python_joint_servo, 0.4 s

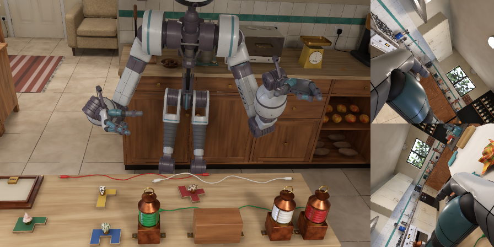R joints 25 21 10 118 82 -51 52, 661 -198 318, 18 98 7, 98 -18 -6, 85, tips 21 -14 152, 22 129 153, 8 54 98. L joints 39 23 11 130 0 -59 105, 715 400 507, 94 -34 5, -33 -94 -11, 86, tips 21 14 152, 22 -129 153, 8 -55 94. Torso joints 507. Base. Camera 1848 21 1035, -86 -1 -51, -4 100 5
right.servo_j([0.434, 0.374, 0.175, 2.064, 1.425, -0.887, 0.907])
right.gripper.move(0.085)
right.move_thumb(0.021, -0.014, 0.152)
right.move_index(0.022, 0.129, 0.153)
right.move_middle(0.008, 0.054, 0.098)
left.servo_j([0.672, 0.404, 0.193, 2.278, -0.007, -1.027, 1.828])
left.gripper.move(0.086)
left.move_thumb(0.021, 0.014, 0.152)
left.move_index(0.022, -0.129, 0.153)
left.move_middle(0.008, -0.055, 0.094)
torso.move(0.507)
base.move(0.000, 0.000, 0.000)

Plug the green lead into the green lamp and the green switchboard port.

right.servo_j([0.437, 0.378, 0.171, 2.063, 1.419, -0.889, 0.908])
right.gripper.move(0.081)
right.move_thumb(0.021, -0.011, 0.152)
right.move_index(0.022, 0.121, 0.154)
right.move_middle(0.008, 0.054, 0.093)
left.servo_j([0.668, 0.409, 0.194, 2.277, -0.005, -1.025, 1.824])
left.gripper.move(0.081)
left.move_thumb(0.021, 0.011, 0.152)
left.move_index(0.021, -0.121, 0.154)
left.move_middle(0.008, -0.054, 0.094)
